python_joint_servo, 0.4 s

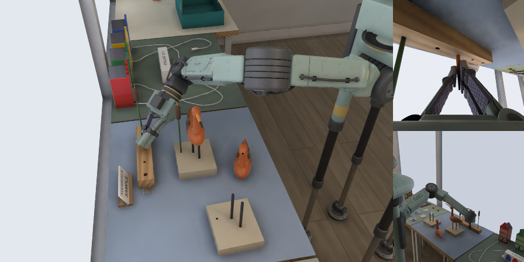R joints 7 110 116 98 121 89 57, 753 -354 834, 79 19 -58, -23 97 0, 6. Torso joints 607. Camera 1057 380 1522, -43 -63 -65, -81 58 -3
arm.servo_j([0.126, 1.919, 2.026, 1.718, 2.120, 1.551, 0.992])
arm.gripper.move(0.006)
torso.move(0.607)

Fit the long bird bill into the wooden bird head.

arm.servo_j([0.119, 1.938, 2.011, 1.721, 2.104, 1.554, 1.006])
arm.gripper.move(0.000)
